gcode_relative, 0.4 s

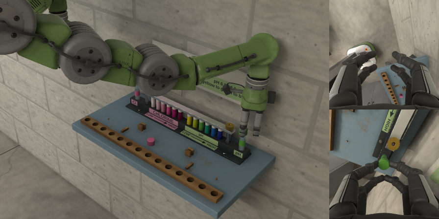R 638 -424 98, 0 0 -100, 91 42 0, 18, tips 19 -17 146, 18 17 146, -18 6 142, -18 -6 142. L 494 243 155, 0 0 -100, 94 -34 0, 34, tips 19 25 147, 18 -25 147, -18 -25 147, -18 25 147. Base. Camera -230 -861 770, 63 56 -54, 66 -75 1

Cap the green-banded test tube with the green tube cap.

T1 G91 G1 X0.3 Y0.1 Z-6.0 A0.0 B0.0 C0.0 S3.2
T2 G91 G1 X0.0 Y0.0 Z0.0 A0.0 B0.0 C0.0 S33.7
